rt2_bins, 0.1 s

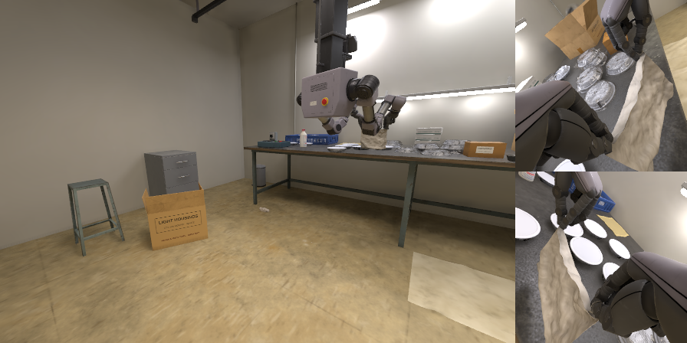R 627 -91 1008, 7 7 -99, 70 70 10, 0, tips 17 52 120, 22 60 127, 5 46 121, -12 43 56, -28 40 51. L 628 98 1009, 7 -7 -100, -71 70 -10, 0, tips 14 -43 125, 21 -51 126, 5 -46 124, -12 -43 55, -28 -40 50. Base. Camera -1119 -854 1037, 55 81 -21, 83 -56 -2

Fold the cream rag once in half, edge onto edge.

0 128 128 128 128 128 128 255 128 128 128 128 128 128 128 128 128 128 128 128 128 128 128 128 128 128 128 128 128 255 128 128 128 128 128 128 128 128 128 128 128 128 128 128 128 128 128 128
